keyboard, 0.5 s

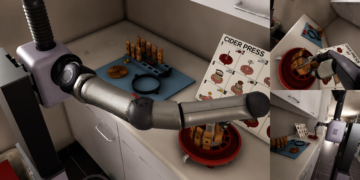R 232 697 662, -9 100 2, -20 -4 98, 10, tips 13 28 104, 20 51 105, 5 50 105, -8 36 47. Base. Camera 868, -4 63 78, 100 7 0

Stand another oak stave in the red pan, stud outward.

> f22 w1 x10
